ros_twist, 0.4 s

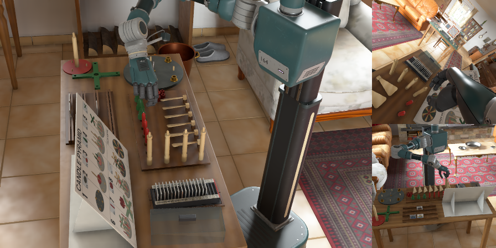R 458 -168 241, 3 6 -100, 25 97 6, 20, tips 16 29 124, 24 64 125, 7 64 125, -10 40 66, -21 39 59. Base. Camera 1134 878 1155, -48 -61 -63, -81 59 5

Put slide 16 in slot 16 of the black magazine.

twist: {linear: {x: 0.099, y: -0.236, z: -0.048}, angular: {x: 0.01, y: 0.01, z: -1.29}}
gripper: {position: 0.021}
thumb: {thumb_x: 0.000, thumb_y: 0.000, thumb_z: 0.000}
index: {index_x: 0.000, index_y: 0.000, index_z: 0.000}
middle: {middle_x: 0.000, middle_y: 0.000, middle_z: 0.000}
ring: {ring_x: 0.000, ring_y: 0.000, ring_z: 0.000}
little: {little_x: 0.000, little_y: 0.000, little_z: 0.000}
cmd_vel: {linear: {x: 0.000, y: 0.000}, angular: {z: 0.000}}
